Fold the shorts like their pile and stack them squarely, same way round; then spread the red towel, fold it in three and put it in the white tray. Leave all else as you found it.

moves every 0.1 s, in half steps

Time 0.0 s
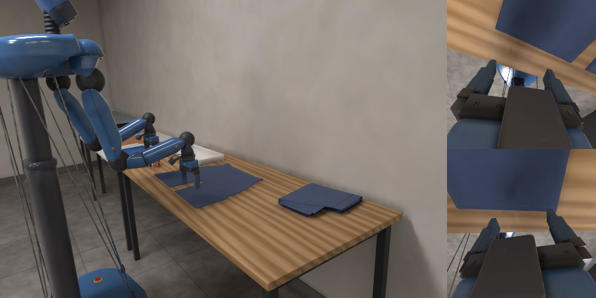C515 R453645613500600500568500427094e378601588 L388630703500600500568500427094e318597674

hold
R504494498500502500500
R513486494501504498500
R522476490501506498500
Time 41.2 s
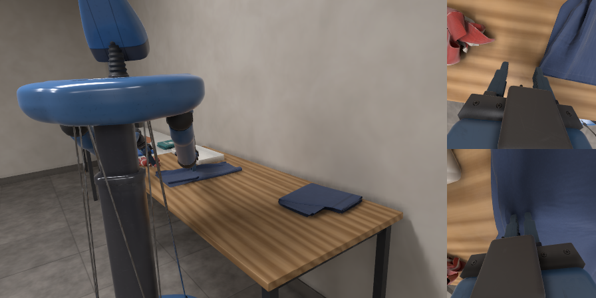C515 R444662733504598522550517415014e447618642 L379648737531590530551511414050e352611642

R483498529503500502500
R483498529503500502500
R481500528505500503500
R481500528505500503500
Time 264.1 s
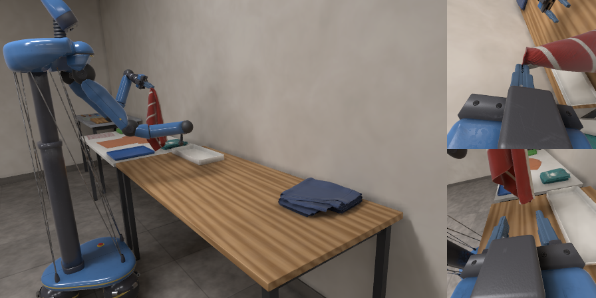C515 R411602751447526581583500555055e365581685 L377533804579542454464591521002e299575801

R499498502 L495506497501528498500
R497496501 L497504498499526497500
R497496501 L497502498498524499500
L495502497500522500500
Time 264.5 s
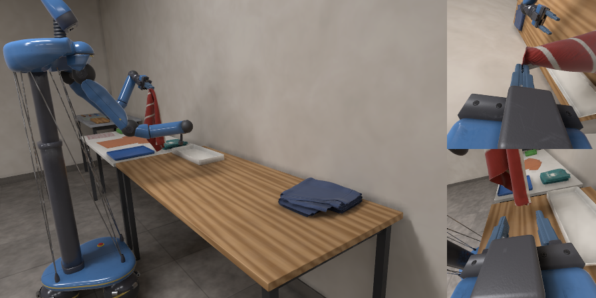C515 R411601751447526581583500555055e365581685 L377534804569541441469591527002e300572805

R499498502 L497502498500518500500
L498502499500512500500
L498500499501508498500
hold
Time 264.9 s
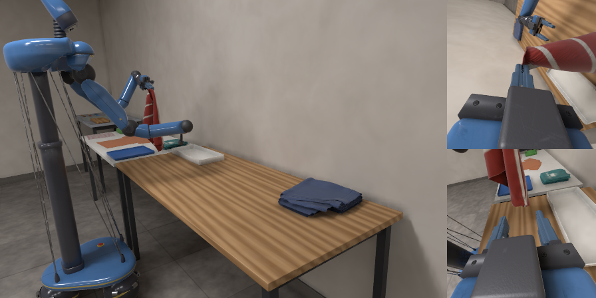C515 R411601752447526581583500555055e365581685 L376534803561541432473591530002e302570806

L498500499500502500500
hold
hold
hold
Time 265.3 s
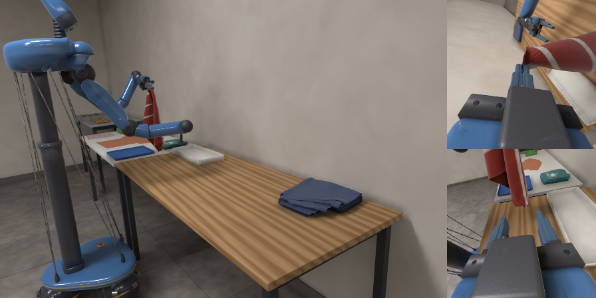C515 R411601752447526581583500555055e365581685 L376534803561540432473591531002e302570806

hold
hold
hold
hold
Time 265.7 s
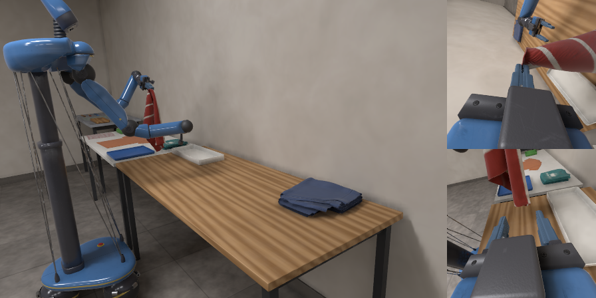C515 R411601752447526581583500555055e365581685 L376534803561541432473591531002e302570806

hold
hold
hold
hold
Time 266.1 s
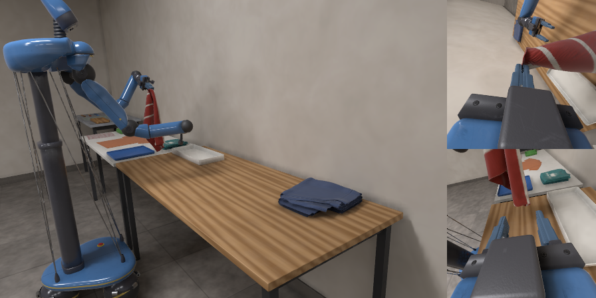C515 R411601752447526581583500555055e365581685 L376534803561541432473591531002e302570806

hold
hold
hold
hold
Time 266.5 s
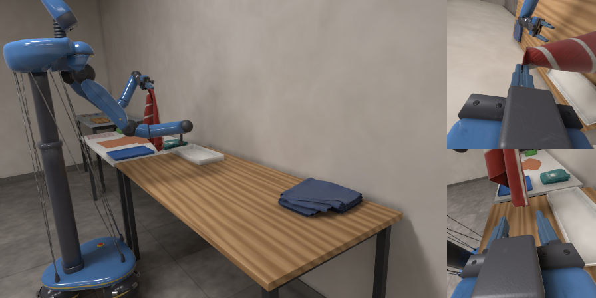C515 R411601752447526581583500555055e365581685 L376534803561541432473591531002e302570806

hold
hold
R497502501500500500485 L498498499501502498500
R495506504500498500500 L498498499503504495500
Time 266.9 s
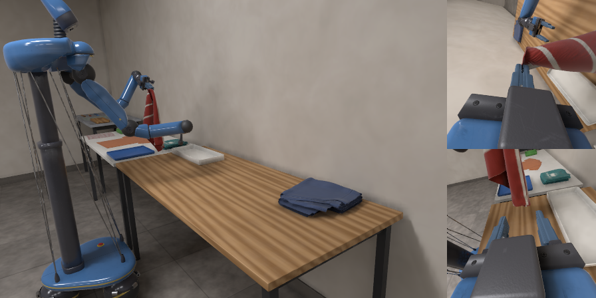C515 R411601752447526581583500555055e365581685 L376534803560540431474591531002e302570806

R493512505500496500500 L498496499503506490500
R492516507498494499500 L498496499503508488500
R490520510498492499500 L497494498504510486500
R490522513498492499500 L497494498504512486500
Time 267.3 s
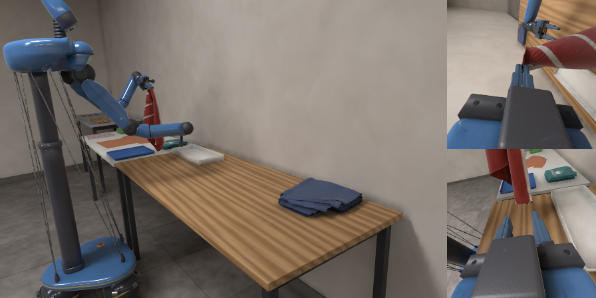C515 R409605754443527578581500559040e366580687 L375533803560537429484592534002e301570806

R490524513498492499500 L497494498504512484500
R489524512498492499500 L497492498503512483500
R487524511498490499500 L497494498503512483500
R489524512499490497500 L495494497504514484500
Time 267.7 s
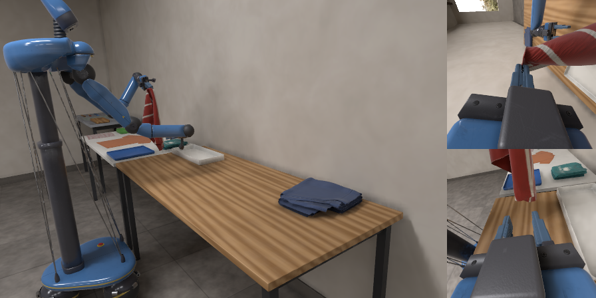C515 R406611756438528573576500564040e368578689 L375532802557532424499593538002e301570807

R489524512499492497500 L496494495504514484500
R489524512498492499500 L498492496504512481500
R489522512498492499500 L497492498504512481500
R489522512498492499500 L495494497504512484500
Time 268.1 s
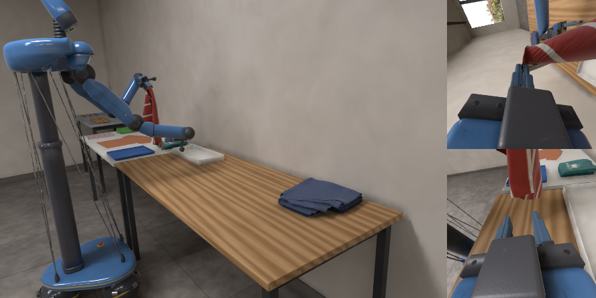C515 R404616759434529569572500569040e371575693 L374531802553527420515590540002e302569807

R489524512498492499500 L495494497504512484500
R490524510498492499500 L497494498504512484500
R491520511498492499500 L497494498504510486500
R492518509498492499500 L497496498503510488500
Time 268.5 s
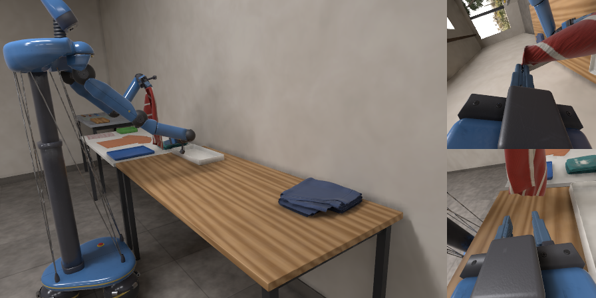C515 R401622762429530564567500574040e376569697 L373530801548524416530586541002e302569808

R493514505 L497496498502508489500
R495508504499498497500 L497496498501504494500
R496504502 L498498499502502497500
hold
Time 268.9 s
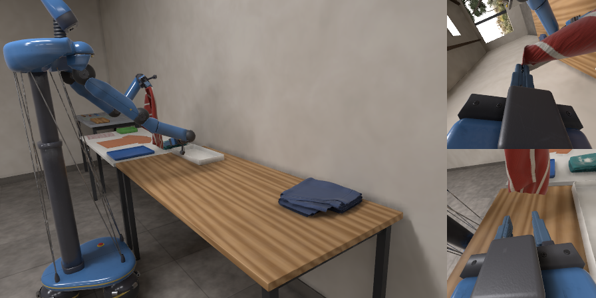C515 R400624763428531562566500575040e378567699 L373529801547522414535584541002e302568808

hold
hold
hold
hold
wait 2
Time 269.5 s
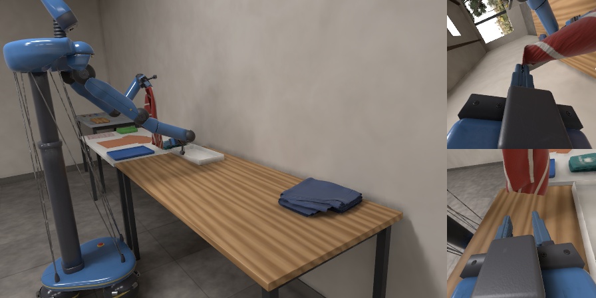C515 R401624763428531562566500575040e378567699 L373529801547523414535584541002e303568808

R496498502498496499500 L496500495
R493500505498494496500 L492500493
R489500507497492494500 L490500494
R485500510496490491500 L486500492
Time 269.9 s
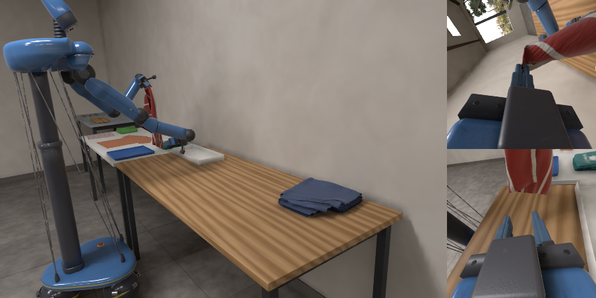C515 R399624764427534559562499578040e377567700 L372530800547523415535584541002e302569808

R482498515496488491500 L484500488
R479500516494486490500 L482502487
R479500516494484487500 L482502487
R479500516494484487500 L483502486
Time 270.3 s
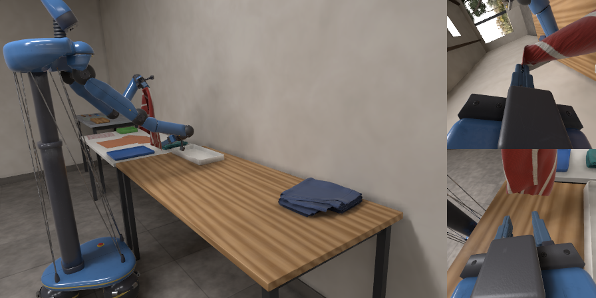C515 R395624767424543549553498584040e374568704 L368530798547523415535584541002e300572806

R479500516494486490500 L483502486
R479500516494486490500 L482502487
R479498516495484488500 L480502486
R481498517494484487500 L480502486
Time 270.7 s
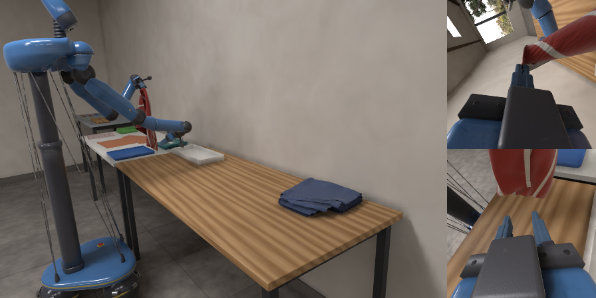C515 R390624771423551538543497590040e371569708 L364531794547523415535584541002e297574804

R479500516494486487500 L482502487
R479498516495486488500 L482502487
R479500516494484490500 L482502487
R482498515493484489500 L482502487
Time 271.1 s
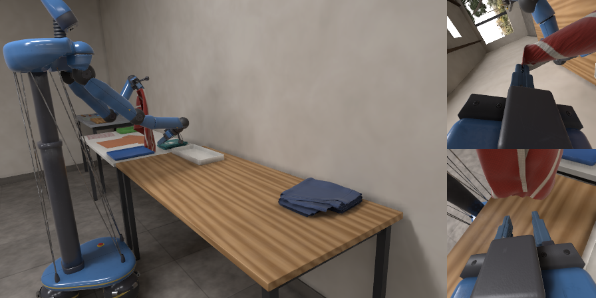C515 R386624775425560527532498595040e369568712 L360531792547523415535584541002e295577802

R485498514494486490500 L484500488
R486500513496490491500 L485500489
R488500509497492494500 L489500491
R493500505498494496500 L492500493
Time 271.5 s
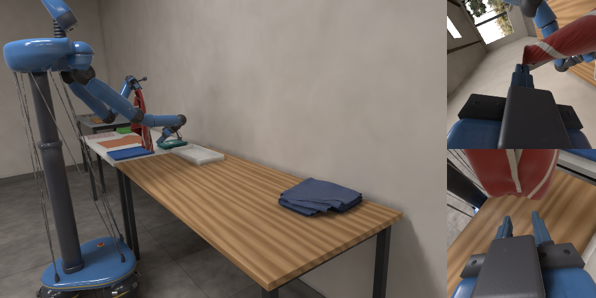C515 R383624777427566518523500597040e367567716 L357532789547523415535584541002e293578801

R496498502499496497500 L498500496
hold
hold
hold
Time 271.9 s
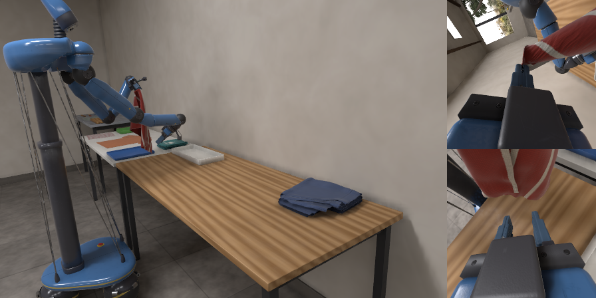C515 R382624778427567516522500598040e366567717 L357532789547523414535584541002e293578801

hold
hold
hold
hold
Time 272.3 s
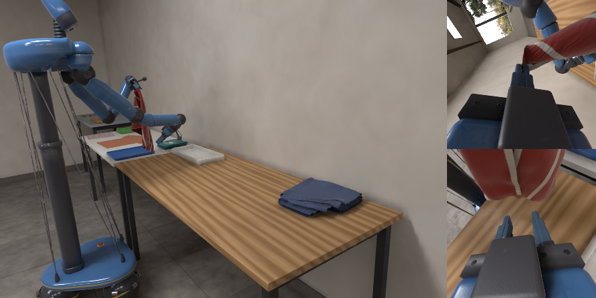C515 R382624778427567516522500598040e366567717 L357532789547523414535584541002e293578801

hold
hold
hold
hold
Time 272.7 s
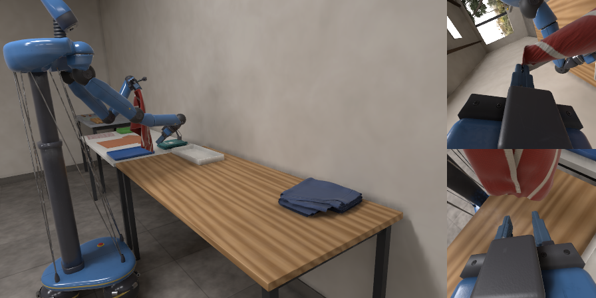C515 R382624778427567516522500598040e366567717 L357532789547523414535584541002e293578801

hold
hold
hold
hold
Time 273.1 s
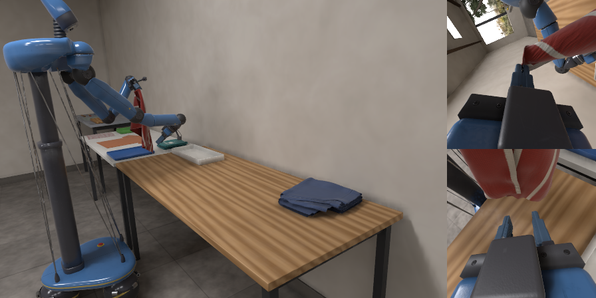C515 R382624778427567516522500598040e366567717 L357532789547523414535584541002e293578801

hold
hold
hold
hold
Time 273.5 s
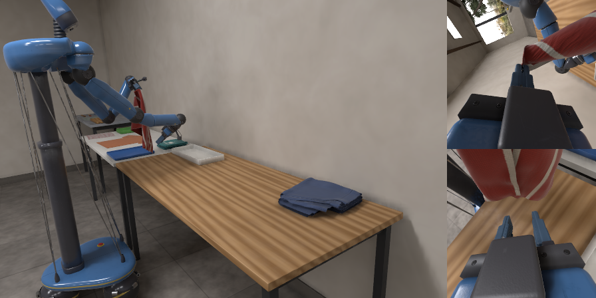C515 R382624778427567516522500598040e366567717 L357532789547523414535584541002e293578801

hold
hold
hold
hold
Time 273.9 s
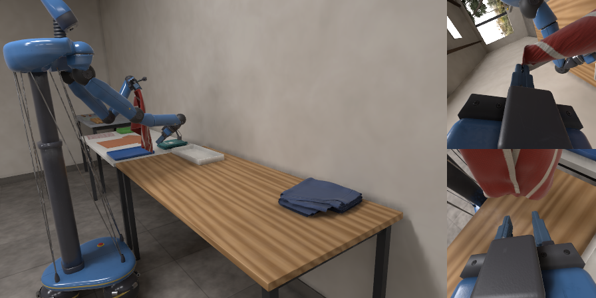C515 R382624778427567516522500598040e366567717 L357532789547523414535584541002e293578801

hold
hold
hold
hold
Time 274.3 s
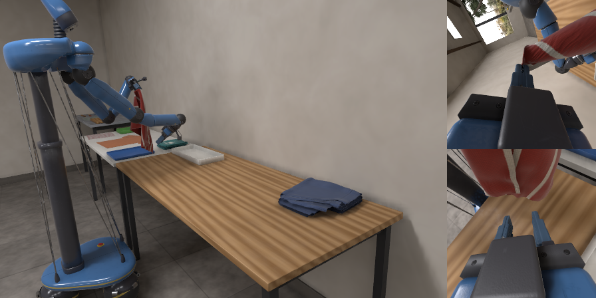C515 R382624778427567516522500598040e366567717 L357532789547523414535584541002e293578801

hold
hold
hold
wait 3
L498500499498500503500
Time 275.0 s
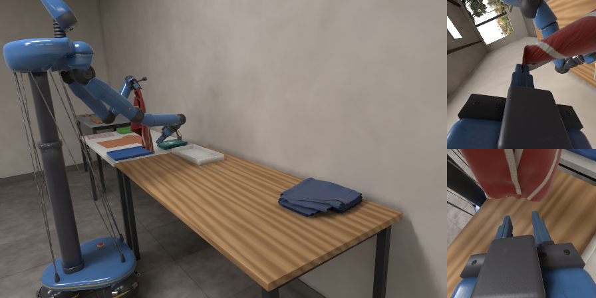C515 R382624778427567516522500598040e366567717 L357532789547523414535584541002e293578801

L498500499497498505500
L500500500497498510500
L500500500495498513500
L500500500494496515500
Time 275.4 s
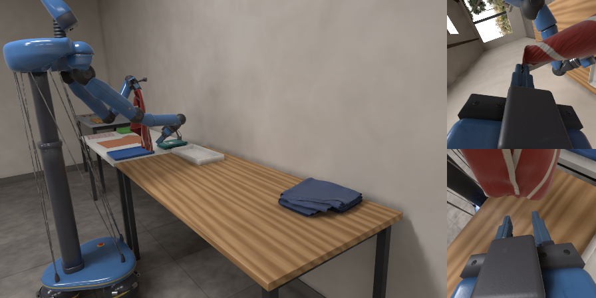C515 R382624778427567516522500598040e366567717 L357532789546523414528588539002e293578801

L500500500495496518500
L498500499494496519500
L498500499494496519500
L500500500494494519500
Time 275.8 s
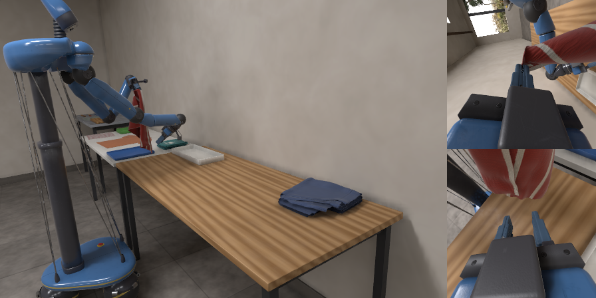C515 R382624778427567516522500598040e366567717 L357532789545526415514593535002e294578801

L500500500494494519500
L498502499494496519500
L500502500494496519500
L500500500492496518500
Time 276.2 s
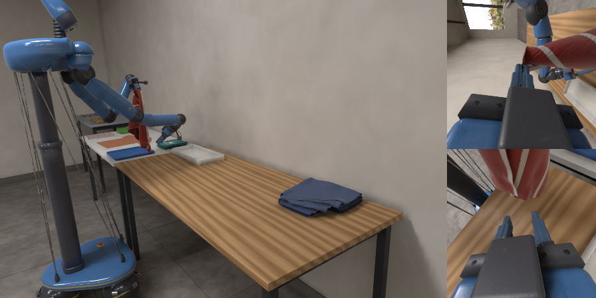C515 R382624778427567516522500598040e366567717 L357533789545528415498595531002e295577802

L500500500492496518500
L500500500494496519500
L498500499494496519500
L498500499495496518500
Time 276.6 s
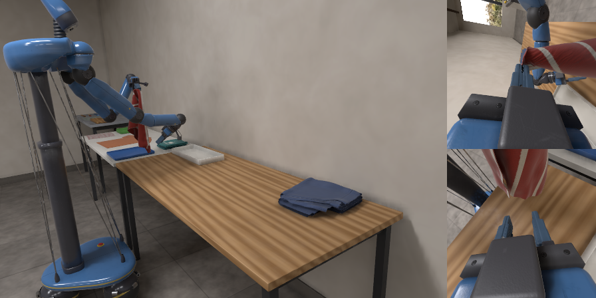C515 R382624778427567516522500598040e366567717 L357533789543530415485596526002e295576802

L501500498495496513500
L501500498497496510500
L498500499496498507500
hold
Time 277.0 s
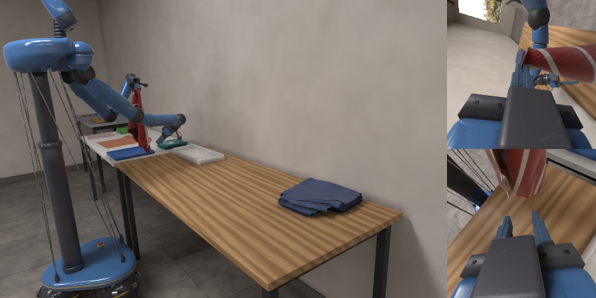C515 R382624778427567516522500598040e366567717 L357533789543531415475594521002e296576802

L500500500499500502500
hold
hold
hold
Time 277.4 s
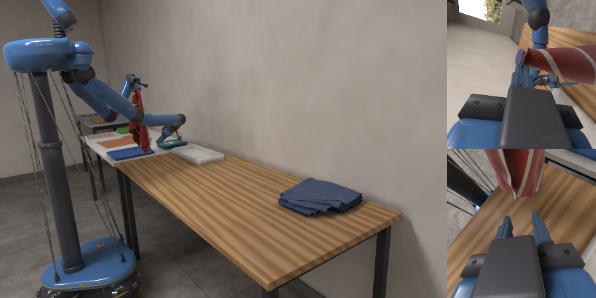C515 R382624778427567516522500598040e366567717 L357533789542530415474594521002e296576802

hold
hold
hold
hold
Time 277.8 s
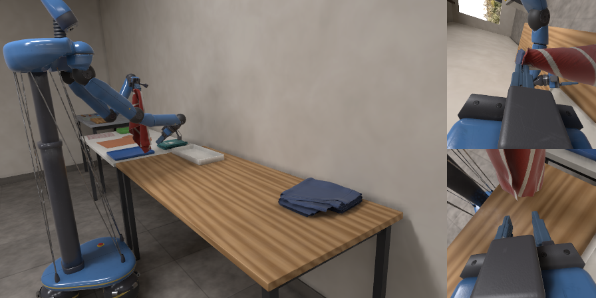C515 R382624778427567516522500598040e366567717 L357533789542530415474594521002e296576802

hold
hold
hold
hold
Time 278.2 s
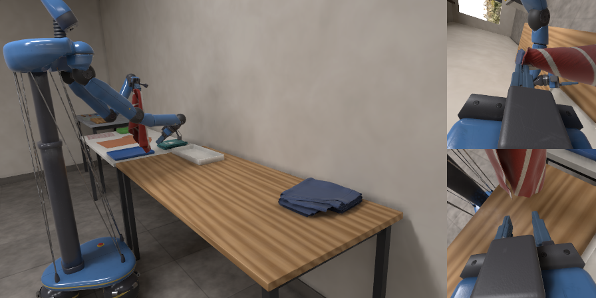C515 R382624778427567516522500598040e366567717 L357533789542530415474594521002e296576802

hold
hold
hold
hold
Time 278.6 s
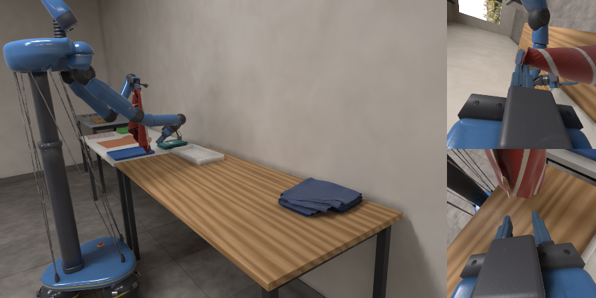C515 R382624778427567516522500598040e366567717 L357533789542530415474594521002e296576802

R492502498
R482504495
R475506491
R471506490 L498498499
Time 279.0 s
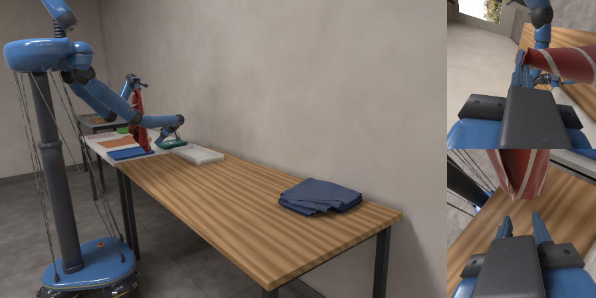C515 R379624777428567516522500598040e363571715 L357533789542530415474594521002e296576802

R468508488
R469508489
R474506492
R481504494
